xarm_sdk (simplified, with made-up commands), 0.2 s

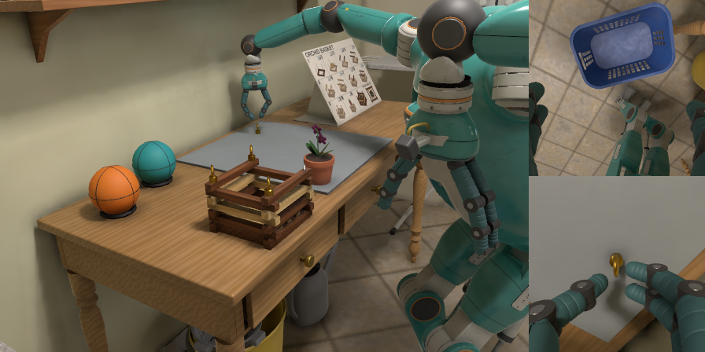R 485 -653 81, -2 -1 -100, 100 2 -2, 15, tips 0 -17 146, 12 16 147, -12 15 147. L 310 424 219, 0 0 -100, 56 -83 0, 126, tips 0 75 145, 12 -74 147, -12 -74 147. Base. Camera 551 946 514, -5 -92 -39, -100 7 -5
right.set_servo_cartesian([484.6, -652.9, 81.4, -179.1, 0.8, 91.4])
right.set_gripper_position(104)
right.move_thumb(0.0, -16.8, 145.6)
right.move_index(11.5, 16.0, 146.6)
right.move_middle(-11.5, 15.4, 146.7)
left.set_servo_cartesian([309.9, 423.6, 218.8, 179.7, 0.1, 34.1])
left.set_gripper_position(850)
left.move_thumb(0.0, 75.1, 145.4)
left.move_index(11.5, -74.0, 146.6)
left.move_middle(-11.5, -74.0, 146.6)
base.move(0.0, 0.0, 0.0)

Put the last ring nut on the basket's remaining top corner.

right.set_servo_cartesian([485.0, -656.2, 78.3, -179.1, 0.8, 91.7])
right.set_gripper_position(103)
right.move_thumb(0.0, -16.9, 145.5)
right.move_index(11.5, 15.8, 146.7)
right.move_middle(-11.5, 15.7, 146.8)
left.set_servo_cartesian([310.0, 423.6, 218.8, 179.7, 0.1, 34.1])
base.move(-0.2, 0.1, 0.0)
